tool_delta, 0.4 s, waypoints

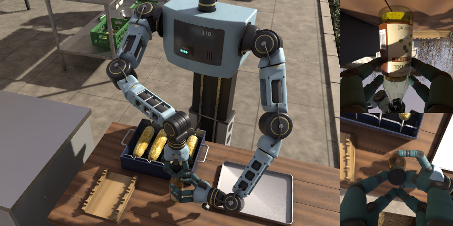R 16 880 746, -1 100 1, 100 1 -5, 23, tips 18 -18 130, 19 21 130, -19 6 130, -19 -3 130. L 21 973 761, -88 12 47, -47 0 -88, 42, tips 19 28 130, 19 -30 131, -19 -30 131, -19 28 131. Base. Camera 1068, 0 64 77, 100 1 0

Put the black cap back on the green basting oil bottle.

R500494501499500534485t501527488i501460475m500463470r500537468 L501500500500500500485t500470488i500546476m500546477r500456477 B500500500
